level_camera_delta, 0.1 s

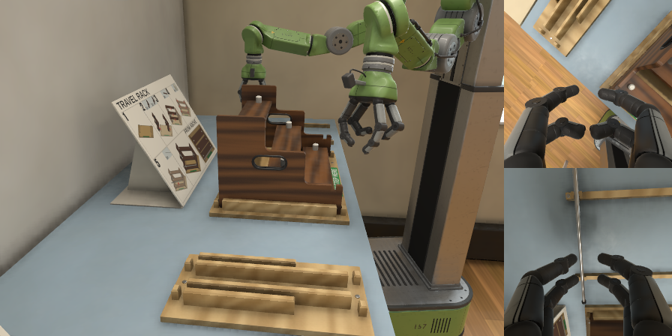R 4 331 1480, -2 100 -2, 99 2 -13, 29, tips 18 -23 146, 18 22 146, -18 22 146, -18 -23 146. L 233 259 752, -12 96 -24, -54 14 83, 26, tips 18 21 137, 18 -21 147, -18 -11 109, -18 11 108. Base. Camera 458, 0 38 93, 100 0 0

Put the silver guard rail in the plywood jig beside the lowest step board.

R483535516502499498489t500500501i500499500m500499500r500501500 L538500465499487504500t500500500i500500500m500499500r500500500 B500500500
